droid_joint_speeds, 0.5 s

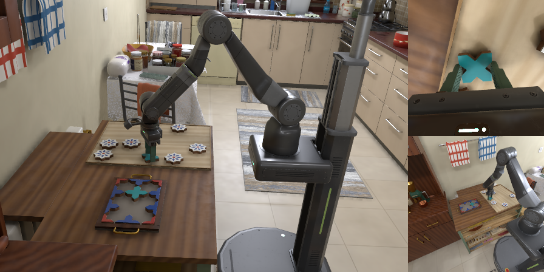R joints -12 52 84 0 44 -12, 587 45 25, 0 0 -100, 41 -91 1, 51. Torso joints 481. Base. Camera 425 1395 787, -3 -90 -44, -100 1 5

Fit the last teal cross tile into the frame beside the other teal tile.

[-0.08, -0.07, -0.03, 0.00, 0.11, 0.02, 0.61, 0.000, 0.000, 0.000, 0.000]
